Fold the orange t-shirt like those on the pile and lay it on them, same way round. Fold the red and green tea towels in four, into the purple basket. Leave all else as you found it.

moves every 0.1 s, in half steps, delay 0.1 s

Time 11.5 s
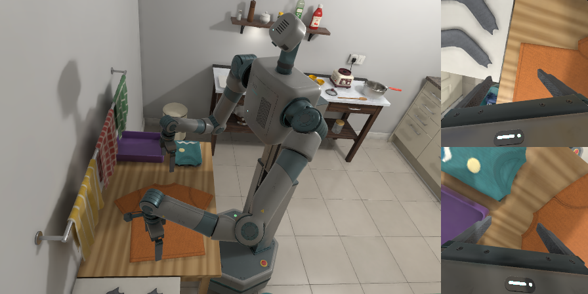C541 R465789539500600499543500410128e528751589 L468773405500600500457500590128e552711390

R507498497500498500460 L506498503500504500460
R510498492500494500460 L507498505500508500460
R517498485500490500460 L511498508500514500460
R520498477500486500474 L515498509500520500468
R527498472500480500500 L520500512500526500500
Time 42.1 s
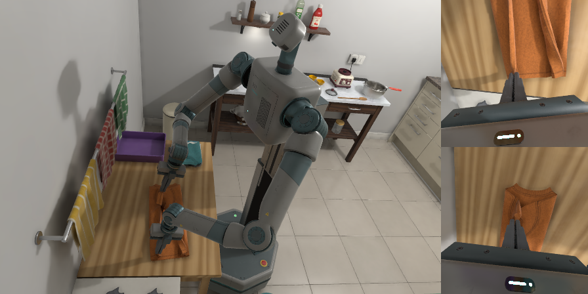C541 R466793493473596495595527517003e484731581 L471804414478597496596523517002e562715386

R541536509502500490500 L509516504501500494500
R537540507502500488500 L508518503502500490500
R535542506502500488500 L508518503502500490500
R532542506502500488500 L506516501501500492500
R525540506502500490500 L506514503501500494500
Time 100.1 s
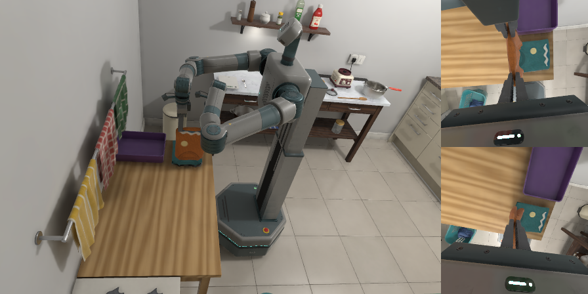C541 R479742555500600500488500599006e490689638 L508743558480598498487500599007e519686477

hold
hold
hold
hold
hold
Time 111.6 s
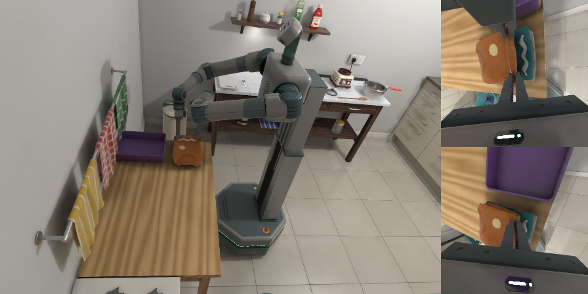C541 R473790597505592461489539591006e511723697 L502790600484590460489539591007e505704547

R500516522494502499500 L500516522
R500516522494500499500 L500516522494500501500
R500516522494500499500 L500516522494500501500
R499516520494500501500 L501516520494500501500
R501518518494500501500 L501518518496500499500
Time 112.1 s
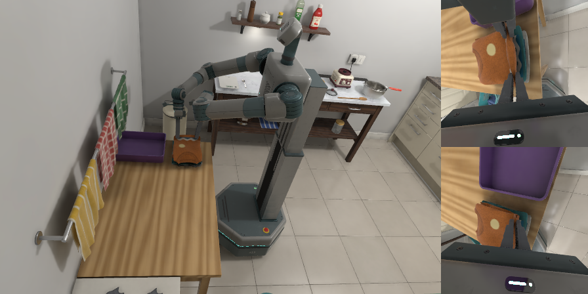C541 R472794602506590457490543590006e514725702 L501794605484588455489543589007e508707555

R500520514494500501500 L500520514496500499500
R502518510 L502518510
R501514506 L501514506498500500500
R502508502
R502504500 L502504500
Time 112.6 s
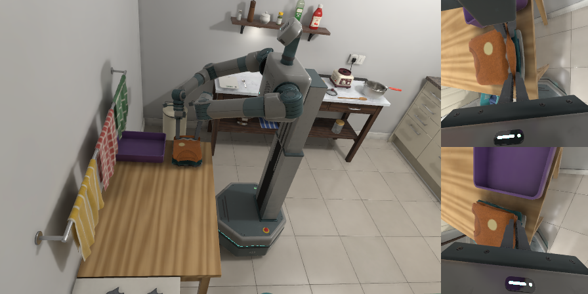C541 R472798605505589454489546588006e517727705 L501798608485587452489546588007e510710561

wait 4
L502498498
hold
hold
hold
R502500498500500500522 L502500500500500500521
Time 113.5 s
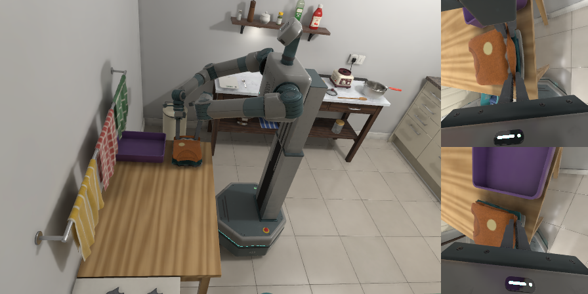C541 R472799605505589454489547588007e517727705 L501799609485586452489547588007e510710561

hold
R502498498
hold
hold
hold
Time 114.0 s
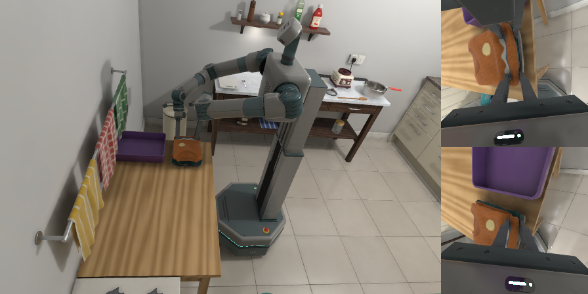C541 R472799605505588454489547588029e517727705 L501799609485586452490547588028e510710562

hold
L502498498
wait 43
R502492500 L502492500
R502484500 L504486499
R501472508 L506474509
R501462518 L510464521
R500456526504500499500 L511456527504500501500
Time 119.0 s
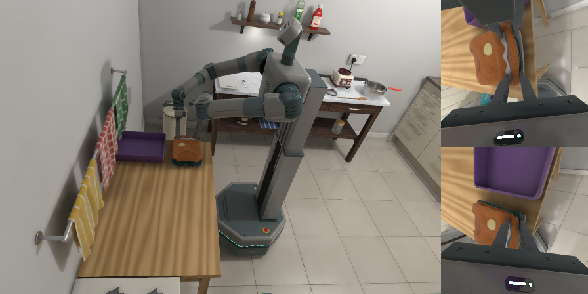C541 R472797606505588454489547588029e517726706 L501797609485586452489547588028e510709562

R500454526508500501500 L510454523508500501500
R498456525514500502500 L506456513514500502500
R497458521518500501500 L503458506519500503500
R499460518523500502500 L503460504523500502500
R499460518523500502500 L503462504523500502500
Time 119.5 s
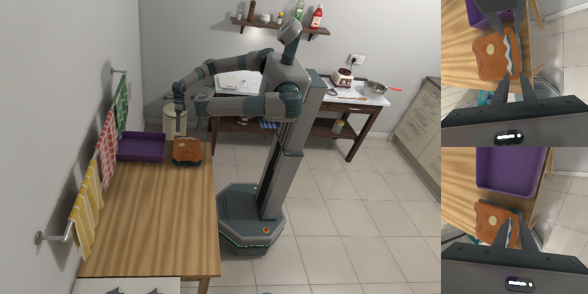C541 R471788611505591460489541591029e516720709 L502788614484589458489540591028e508705560

R501462518523500502500 L503462504523500502500
R499462520523500502500 L505464505523500504500e486480454
R501464518525500502500 L505466503523500504500
R501466516525500502500 L503466504523500502500
R500468512525500502500 L502466502523500502500
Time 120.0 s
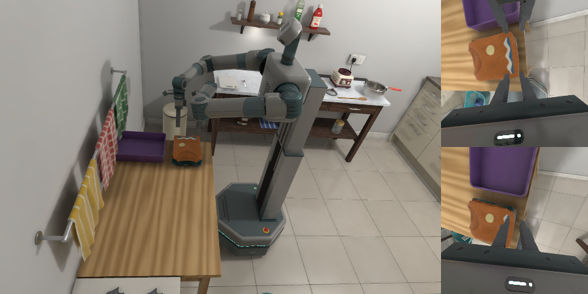C541 R471780616503597475489525596029e510713706 L503781615482595474489524596028e505701549

R500468510525500504500 L502468500523500502500
R502472510523498502500 L502472500523500502500
R502474510523500502500 L502476500523500502500
R501480508519500503500 L502480500521500503500
R501484504516500501500 L504484499514500502500
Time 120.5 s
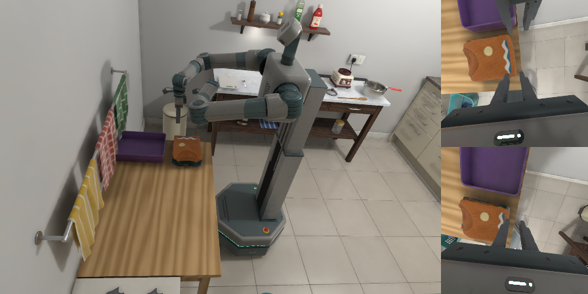C541 R470774618501600492488508599029e505707701 L502774615480598491488507599028e504700538

L504490499508500501500
R502492500 L504494499
L502498500502500500500
L502498498
L502498498
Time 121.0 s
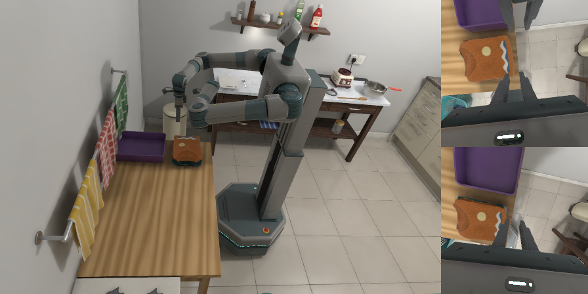C541 R470772619501600500488501599029e503706698 L503772615480598497488500599028e504700534

hold
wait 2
L504498497
L503498495
hold
hold
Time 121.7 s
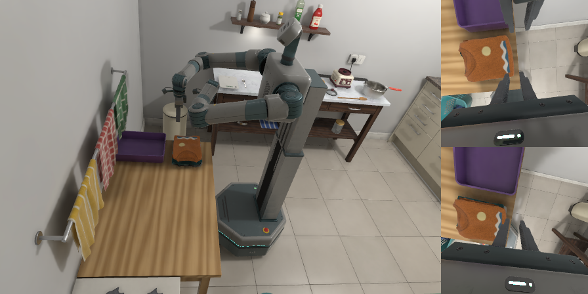C541 R470772619501600500488501599029e503706698 L503772615480598498488500599028e504700534

hold
R496498499499498504532 L494498491501502504532
R488498500495496509500 L483496483503504508500
R478496502492494514500 L469496471504506513500
R470496501489492518500 L457494461507508517500e500484443
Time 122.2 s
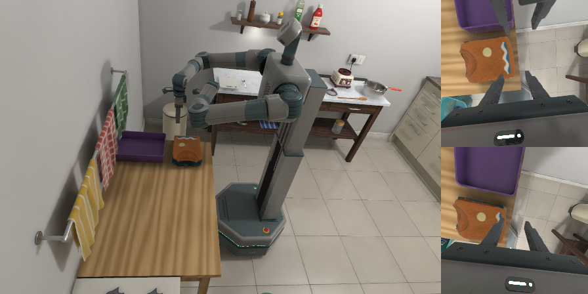C541 R469772619499600499487501599060e503706698 L501772614478598498489499599060e504700532

R458494501486490525500 L441492449508510523500
R450494503483488529500 L429490441511514529500
R444492504479486532500 L422488434511516531500
R442490504479486534500 L421488430512516532500
R442490504479486534500 L419488431510516533500e525492396
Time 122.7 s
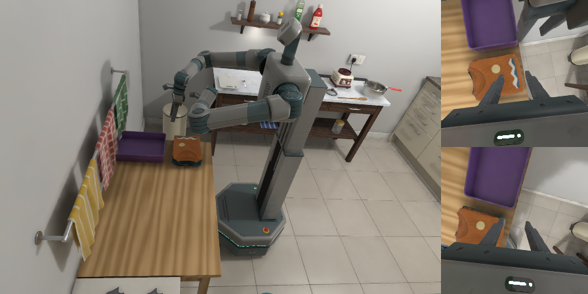C541 R460772620482598487479509597061e507706706 L488771604462592507498492600060e505697516

R442490504479486534500 L419488431510516533500e529492398
R442490504479486534500 L419486431512516532500e535492399
R444488504477484534500 L421486430512516532500
R444486504477486534500 L421484430512516532500
R444488504479486534500 L423486430512514532500
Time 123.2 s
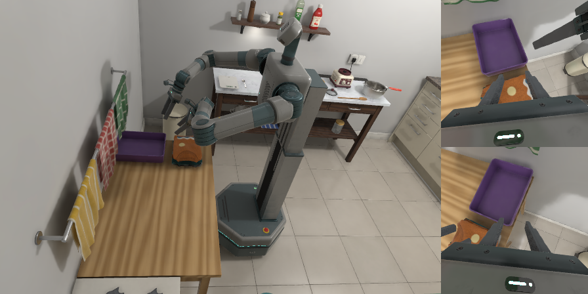C541 R447770621462587470465517592061e515709716 L471769589443580520513485598060e511695494

R444486504479486534500 L421486432512514532500e552510412
R444486506479486534500 L421486432512516532500
R446486505479486534500 L421484432512516532500
R446486505477486534500 L423484432512516532500
R448486505478486536500 L425484432512516532500e557528440
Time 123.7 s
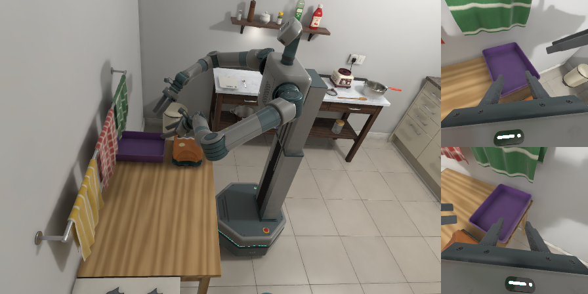C541 R435768622447570453451520585061e522712722 L453766575429563533528482594060e522698475

R448484505478484536500 L425482432512516532500e554530448
R448484505479486534500e496492503 L425484432512516532500e552540459
R446482505479486534500e481472495 L425482432512516532500
R448482507479486534500 L425484432512516532500
R449482509479486534500 L427484431512514532500
